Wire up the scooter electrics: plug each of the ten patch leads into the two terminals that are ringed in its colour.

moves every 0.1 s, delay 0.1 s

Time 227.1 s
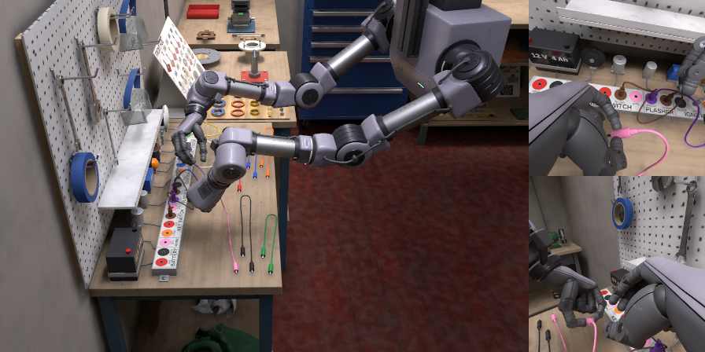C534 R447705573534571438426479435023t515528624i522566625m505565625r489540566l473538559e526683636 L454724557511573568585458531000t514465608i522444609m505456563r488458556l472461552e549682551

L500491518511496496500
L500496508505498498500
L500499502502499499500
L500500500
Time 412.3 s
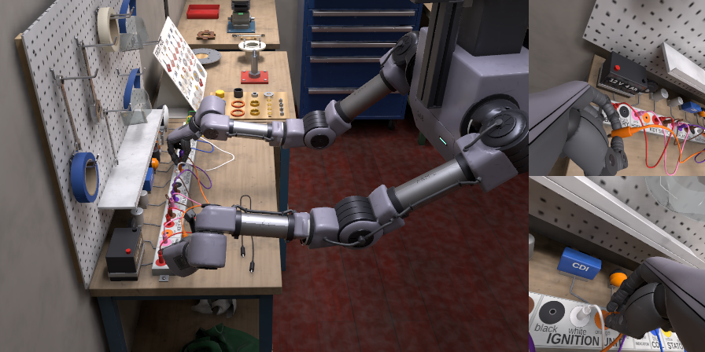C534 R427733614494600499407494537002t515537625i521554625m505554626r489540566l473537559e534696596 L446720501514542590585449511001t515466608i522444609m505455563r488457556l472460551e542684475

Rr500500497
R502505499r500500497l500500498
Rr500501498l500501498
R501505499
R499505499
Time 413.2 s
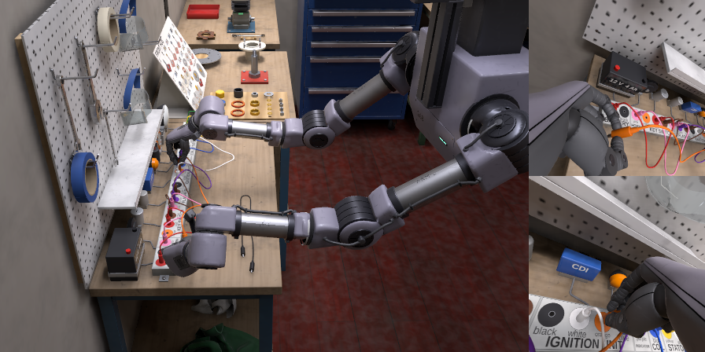C534 R427733614494600499407495537001t515538625i521554625m505554626r489541562l473538556e533695595 L446720501513542590585449511001t515466608i522444609m505455563r488457556l472460551e542684475

R504511498
R505513498
R506516498
R507518498
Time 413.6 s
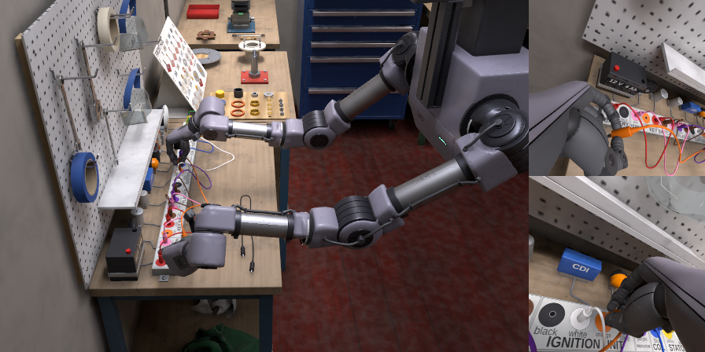C534 R427733614493600499407494537001t516538625i521555625m505554626r489541562l473538556e533695595 L446720501513542590585449511001t515466608i522444609m505455563r488457556l472460551e542684475

R508519498
R510521498500500498500t500511497i500495499m500493497r500500499l500500499
R510522498t500512496m500492497r500500498
Rt500514495i499494498m500491496l500501498
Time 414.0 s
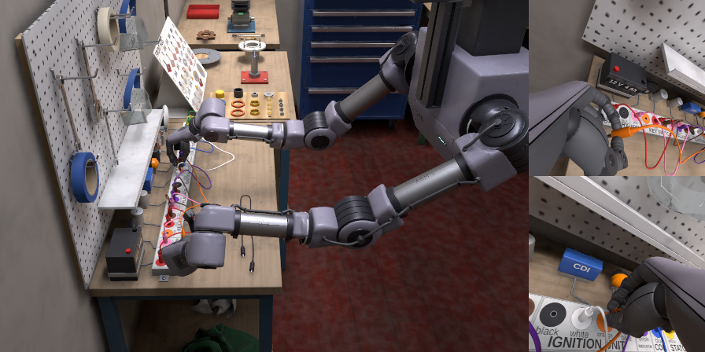C534 R427734613492600500407492537003t516537625i521556625m505555626r489541561l473538555e535697595 L446720501513542590586449511001t515466608i522444609m505455563r488457556l472460551e542684475

hold
Rt501515495i499490497m500489495r500501498l500501498
Rt501516494i499489496
R504509497t501517493m500488494r500501498
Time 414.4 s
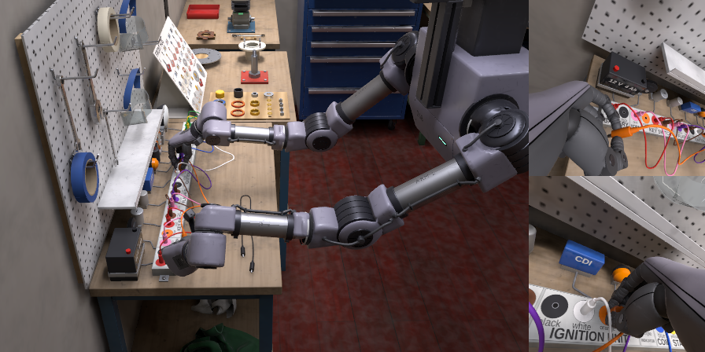C534 R428737614493600500407493537003t516539625i521558626m505556627r488542559l472539553e535697595 L446720501513542590586449511001t515466608i522444609m505455563r488457556l472460551e542684475

R501508498t501518493i499488496
R498506499t501519493i499488496m500487494
Rt502521492i499487496m500487494
Rt502522491i499487495
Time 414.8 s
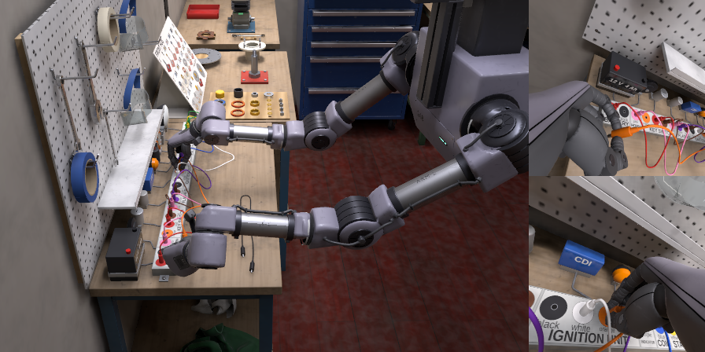C534 R427737614494600500407494537002t515538625i521557626m505554626r488542557l472540553e534696595 L446720501514542590585449511001t515466608i522444609m505455563r488457556l472460551e542684475

R501507498t502524490m500487493
R502508498t502525490i499487495
hold
Rt503527488i499486494m500486492l500500499
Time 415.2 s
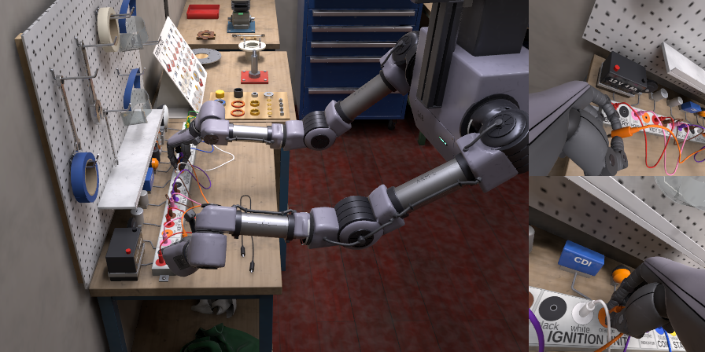C534 R427737614494600500407494537002t515538625i521557626m505554626r488542557l472540552e534696595 L446720501514542590585449511001t515466608i522444609m505455563r488457556l472460551e542684475

hold
Rt503529487i499485493m500484491r500500499
Ri499484493
Rt503530486r500500501
R502508498t504531485i499483493m500483490l500500501
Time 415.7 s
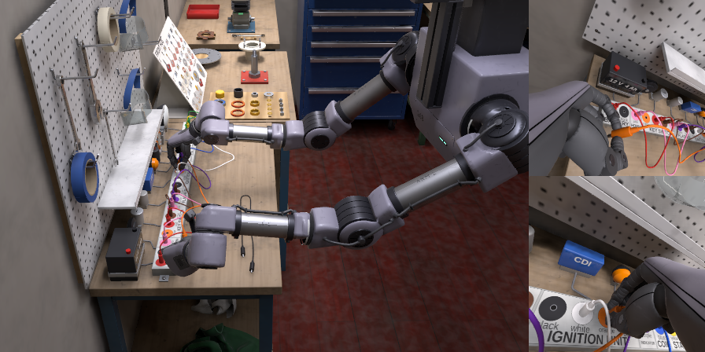C534 R427737614494600500407494537002t515538625i521557625m505554626r488542557l472539552e534696595 L446720501514542590585449511001t515466608i522444609m505455563r488457556l472460551e542684475

R503510498t504532484
R504513497t504533484i499482493m500482490
R505515497t504534483i498481492m500481489
R507517496
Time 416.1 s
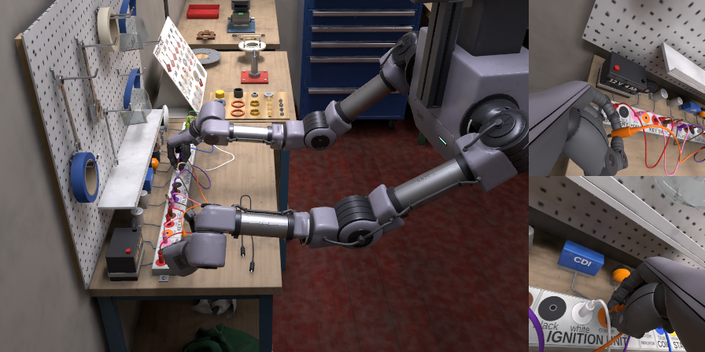C534 R427737614493600500407493537001t516539624i521557626m505554626r488542558l472540553e534696595 L446720501513542590585449511001t515466608i522444609m505455563r488457556l472460551e542684475

R508520496t504535481i498480491
R508521495t505536481i498479491m500480488
Rt505537480
R508520495
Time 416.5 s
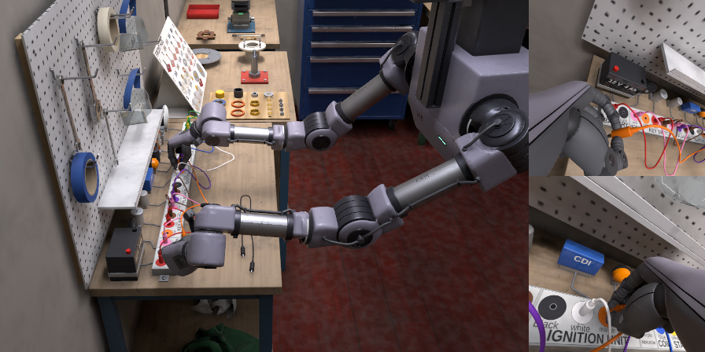C534 R427738614492600501407492537001t516540624i521557626m505554626r488542558l472540553e535697595 L446720501513542590586449511001t515466608i522444609m505455563r488457556l472460551e542684475

Rt505538478i498478489m500479487r500500499
Rt505539477i498477489
hold
R508520494t506540476i498476489m500477486l500500499
R508520493t506541475
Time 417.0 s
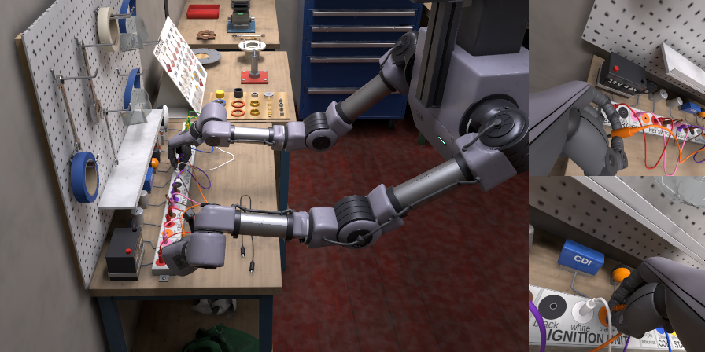C534 R427738614492600501407492537000t515540624i521557626m505554626r488542557l472540553e535697595 L446720501513542590586449511001t515466608i522444609m505455563r488457556l472460551e542684475

R509522493
R510524492t506542474i498474488m500476485r500500499
Rt507543473i498474487m500475484
hold
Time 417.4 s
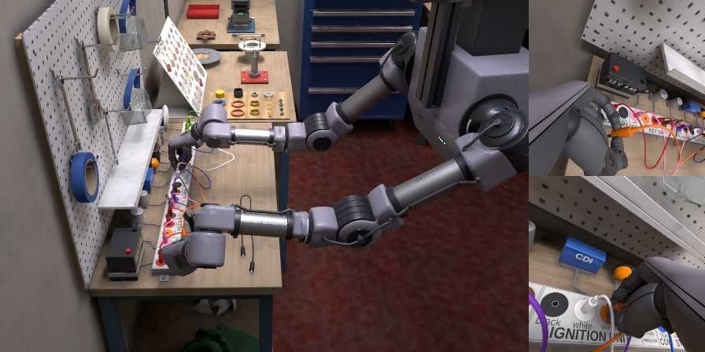C534 R428739614492600501407492537000t516542623i521559626m505555626r488542557l472539552e536698595 L446720501513542590586449511001t515466608i522444609m505455563r488457556l472460551e542684475

Rt507543471i498471485m500474483r500501499l500501499
R508520494
Rt506540472m500480486
hold
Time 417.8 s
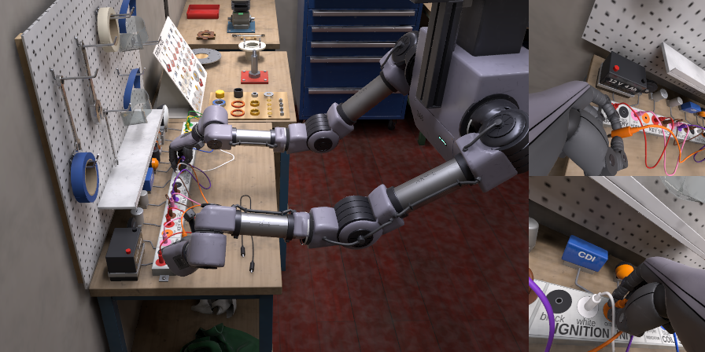C534 R428740614492600500407492537000t516545622i522562627m505546622r488543556l472540551e536698595 L446720501513542590586449511001t515466608i522444609m505455563r488457556l472460551e542684475

R505514496 L502501498497500499500
R503510498 L502500497492500498500
R501505500t505536477i498471487m500486491r500500501 L502499498488500498500
R499499501t502519490i499482493m500498497r500498504l500498503 L501500498485500497500
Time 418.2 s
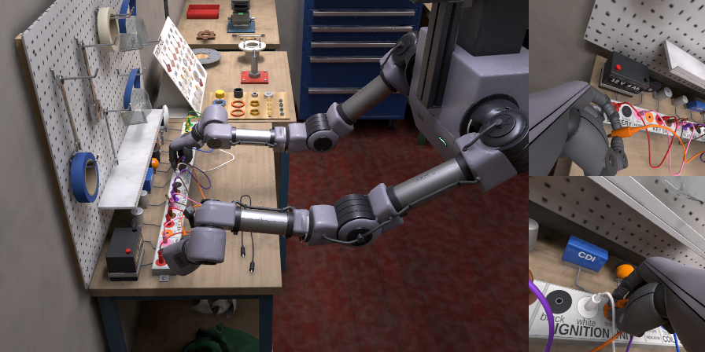C534 R428740613493600499407494537000t516545622i522562627m505546622r488543556l472540551e535697595 L446720500514550586585449516001t515466608i522444609m505455563r488457556l472460551e542684477

R498497502t499494500i500497497m500513502r500498507l501497506 L501501499486500497500
R498496502t499483502i500503498m500519503r500499507l501496507 L500500499489500498500
R498493501t498481502i500503498m500520503r500499506l500499505 L500500499493500499500
R498487501t498482502m500519504r500499505l500500503 L499499500
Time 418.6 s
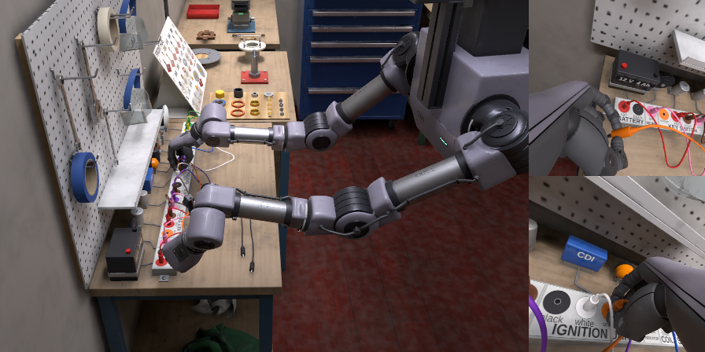C534 R428739614494600499407495537009t516537623i522564625m505558623r489541563l473537557e534696595 L447721499516562577583450523001t515466608i522444609m505455563r488457556l472460551e541682480

R500484500t499488501m500507501r500499504l500501502
R501479499t499492501m500499501r500499501
R501477495499498500500t500496501i500500501m500496500
R501476488497496500500t500499501r500500499
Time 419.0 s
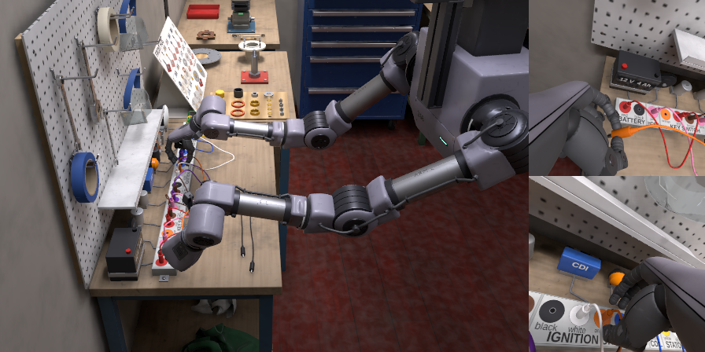C534 R428731614494600499407495537030t514522625i522566625m505568626r489540567l473537559e534696596 L447721499516563576583450524001t515466608i522444609m505455563r488457556l472460551e541681481

R503479476495492500500t500504500
R505482462492488500500t500506500
R507485451489485500500t500506500
R508487446487484500500t501504500
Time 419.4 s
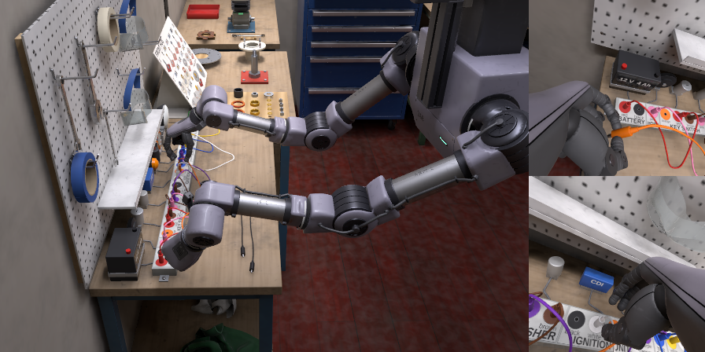C534 R429723602494599490403497525026t514525625i522566626m505566626r489540566l473538560e534696595 L447721499516563576583450524001t515466608i522444609m505455563r488457556l472460551e541681481

R508488442486482500500
R508488441486481500500
R507488442487482501500
R507489443487482501500
